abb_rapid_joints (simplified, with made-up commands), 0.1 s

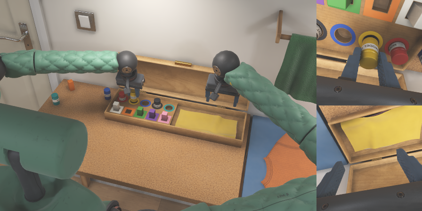R joints 95 61 -84 115 -96 90 -126, 742 -319 1004, 26 0 -97, 0 100 0, 90. L joints 93 34 -95 101 77 -80 69, 834 67 873, 26 0 -97, 0 100 0, 29. Torso joints 552. Base. Camera -289 -382 1882, 71 21 -67, 29 -96 0
T_ROB_R: MoveAbsJ [95.2,61.0,-83.6,115.1,-95.8,90.0,-126.1], v10, fine, tool0;
T_ROB_R: g_MoveTo 90.2;
T_ROB_L: MoveAbsJ [92.6,33.8,-95.4,100.7,77.0,-79.6,69.0], v10, fine, tool0;
T_ROB_L: g_MoveTo 28.8;
Set_torso [551.6];
Set_base [0.0,0.0,0.0];

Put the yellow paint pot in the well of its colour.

T_ROB_L: MoveAbsJ [92.4,33.8,-95.5,100.7,76.8,-79.5,69.0], v20, fine, tool0;
T_ROB_L: g_MoveTo 25.2;
